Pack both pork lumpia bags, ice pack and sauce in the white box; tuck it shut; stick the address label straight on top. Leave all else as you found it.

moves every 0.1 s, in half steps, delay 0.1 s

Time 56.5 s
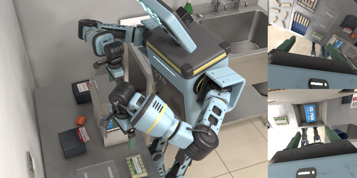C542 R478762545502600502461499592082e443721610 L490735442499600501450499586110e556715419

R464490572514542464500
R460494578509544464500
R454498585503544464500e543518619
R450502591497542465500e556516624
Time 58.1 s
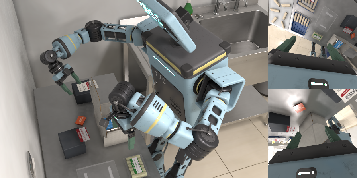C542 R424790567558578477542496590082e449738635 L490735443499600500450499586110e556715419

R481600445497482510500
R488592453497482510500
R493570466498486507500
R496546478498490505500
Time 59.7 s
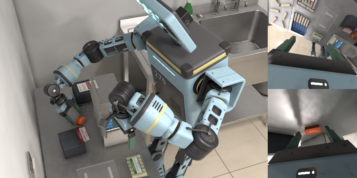C542 R425831554555582483529500596082e448758611 L490735443499600500450499586110e556715419

R504514499
hold
hold
R500500500500500500475
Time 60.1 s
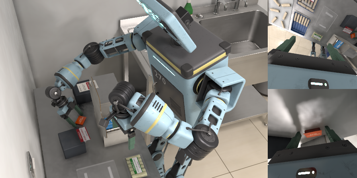C542 R426833554555582483529500596082e448759611 L490735443499600500450499586110e556715419

hold
hold
hold
hold
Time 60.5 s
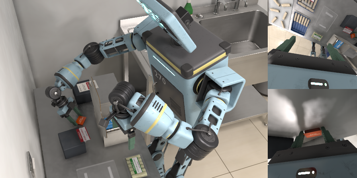C542 R426833554555582483529500596059e448759611 L490735443499600501450499586110e556715419

hold
R494482502500500500497
R489464504e492474507
R478444509503502503500
R469430514506506509500
R456422526509510518500
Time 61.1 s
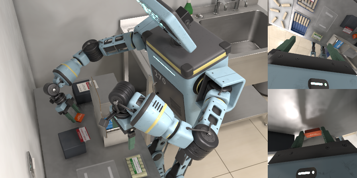C542 R423826555554583484530499596058e447754613 L490735443499600500450499587110e556715419

R446418537514516525500
R436416545517522532500
R429418550519524538500
R428418552523524541500
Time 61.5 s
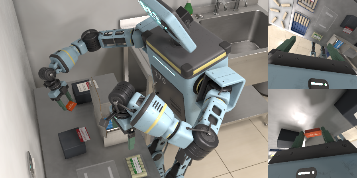C542 R410806564533594488543497590058e446739625 L490735443499600501450499587110e556715419

R430418551523524541500
R435422547519522538500
R442432543517520532500
R455450533513516523500
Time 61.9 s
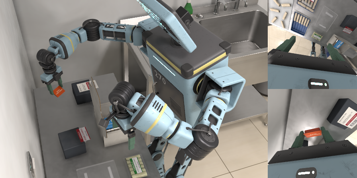C542 R397791574506600499557498582058e447732629 L490735443499600501450499586110e556715419

R471466520508510516500
R487484510
hold
hold
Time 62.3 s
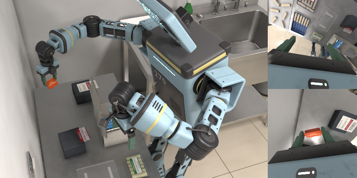C542 R390783579493600506564500577058e447728631 L490735443499600501450499586110e556715419

R500500500
B499500500
B493500498
B483500494
B470500490
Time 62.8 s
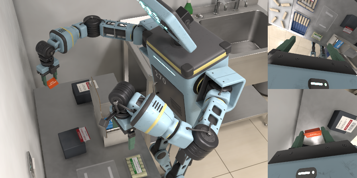C542 R392783581494600506565499576058e450728633 L491736444500600501450499587110e557715420

B458501487
B448501484
B442501482
B438502480
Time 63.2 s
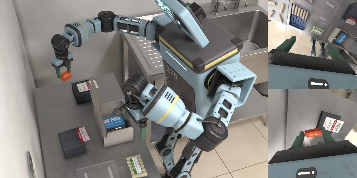C542 R410783597494600506568500574058e466728644 L504735456499600501454499589110e566715428

B437502480
B439502480
B443501481
B449501483
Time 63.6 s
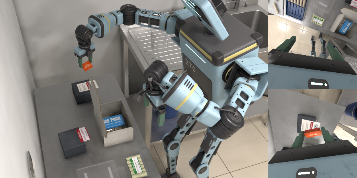C542 R437782619494600506572500569058e496728662 L523735473499600500459499591110e583715441

B457501487
B468501490
B480500493
hold
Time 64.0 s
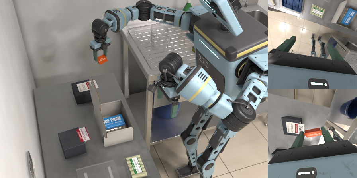C542 R457782633494600506575500567058e520728676 L536735483499600500463499593110e596715450

hold
hold
hold
hold
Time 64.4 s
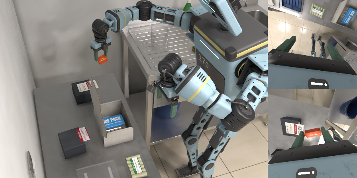C542 R455783632495600507575500566058e520728675 L534736483499600501463499593110e596715450

hold
hold
hold
hold
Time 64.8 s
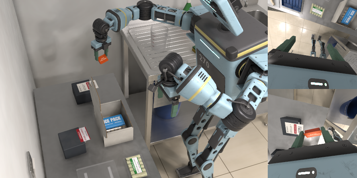C542 R456783633494600507575500566058e520728675 L535735483499600501463499593110e596715450

hold
R506502483496508500500
R511508463491516499500
R518514437485526500500
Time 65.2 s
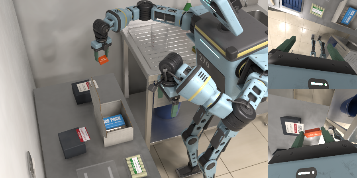C542 R457783629495600504579502562058e520729675 L535735483499600501463499593110e596715450

R526518414480534499500
R530522398476540499500
R532522391473546498500
R533522388471548498500
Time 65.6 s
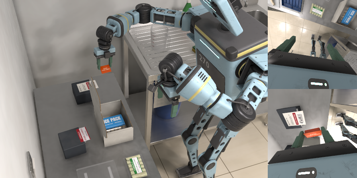C542 R462787611494599491591509539058e518731672 L535735483499600501463499593110e596715450

R533522388471548498500
R533522388471548498500e492518473
R531522389471548498500e489518468
R529520389471546498500
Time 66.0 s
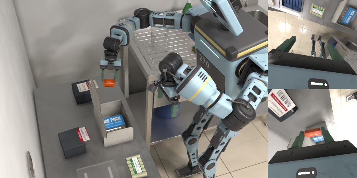C542 R470793583487595471599513497058e516737665 L535735483499600501463499593110e596715450

R529524389473548498500
R529518388471548498500
R530520391471546498500
R527520401474544500500
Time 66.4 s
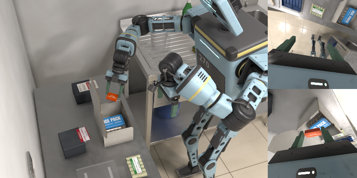C542 R476798559476588459592507461058e514744654 L535735483499600501463499593110e596715450

R524516413478540498500
R515510436482530498500
R510508460489520500500
R505504481
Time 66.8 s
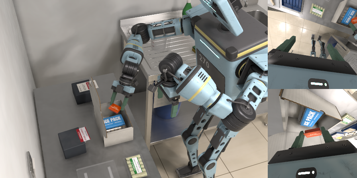C542 R480800545467583454581501442058e513749645 L535735483499600501463499593110e596715450

R500502496498502501500
hold
R501500502
R500500500
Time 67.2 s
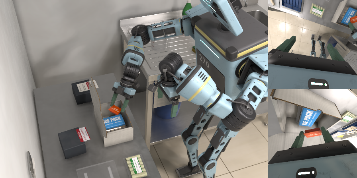C542 R480801543465582454580500440058e514751644 L535735483499600501463499593110e596715450

R493512498
R486526497500502500500e501504491
R486544497
R488554498
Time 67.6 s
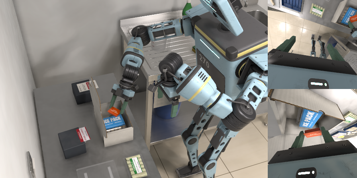C542 R478806543465582454579500439058e514752642 L535735483499600501463499593110e596715450

R494554500
R497540499
R500530500
R500524500500500500516
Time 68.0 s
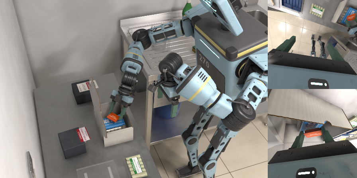C542 R477815543465582454579500439058e515756641 L535735483499600501463499593110e596715450

hold
R500504500
hold
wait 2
R500482500
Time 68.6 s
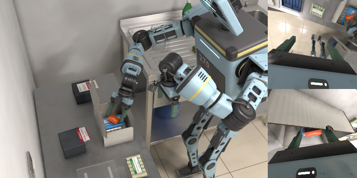C542 R477817543465582454579500439074e516758640 L535735483499600501463499593110e596715450

R503460501500500500535
R503436501503494501500
R506426500507484506500 L498502501501500502500
R513436499511468513500 L491516506500504515500e519504488
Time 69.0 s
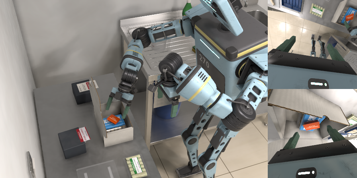C542 R477807543466582454581502442104e515754642 L535735483499600501463499593110e596715450

R516458502517454515500 L480532510501510530500e531516479
R518474502520450518500 L460542518503518535500
R518482502518448519500 L436546528507526534500
R514488503518448519500e494470500 L413546536508530527500
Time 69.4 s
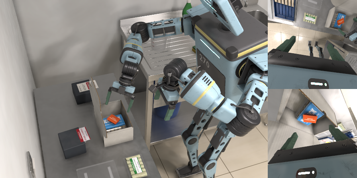C542 R482798543472584454596520478109e512745643 L526744487476597505477489597110e600721447

R507488506519450520500 L399542544509532522500
R503486507518450523500 L395540550501530525500
R500488511518448523500 L398540551492524529500
R496488512518448523500 L401538554487520533500
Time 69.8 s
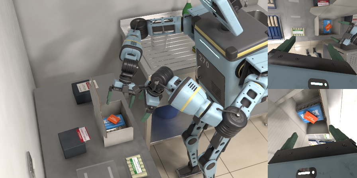C542 R482796544475586455593534514109e511740643 L507752496462592513498485599110e592726451

R493488514516450524500 L401538554486516536500e455522537
R487488516515452526500 L397544545487516531500e456524541
R485488517515450526500 L400548535491516525500e454528546
R484488515517450526500 L408550523496512517500
